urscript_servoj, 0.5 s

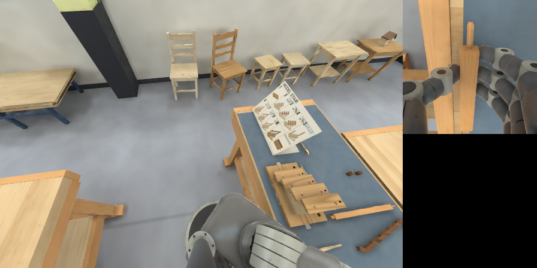R joints 77 77 -7 36 -16 80 -150, 206 -748 53, -1 1 -100, 69 72 -1, 18, tips 0 -23 175, 30 18 178, 0 18 177, -30 18 178. Torso joints 872. Base. Camera -6 198 868, 42 33 -84, 62 -78 0
servoj([1.3365, 1.3478, -0.1193, 0.6219, -0.2857, 1.3993, -2.6124])
rq_move(225)
set_thumb([0.000, -0.023, 0.175])
set_index([0.030, 0.018, 0.178])
set_middle([0.000, 0.018, 0.177])
set_ring([-0.030, 0.018, 0.178])
set_torso([0.872])
set_base([0.000, 0.000, 0.0000])

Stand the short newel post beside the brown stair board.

servoj([1.1131, 1.1336, -0.2188, 0.8463, -0.4898, 1.5970, -2.6830])
rq_move(249)
set_thumb([0.000, 0.003, 0.163])
set_index([0.030, 0.002, 0.172])
set_middle([0.000, 0.003, 0.172])
set_ring([-0.030, 0.003, 0.172])
set_base([0.000, 0.000, -0.0002])
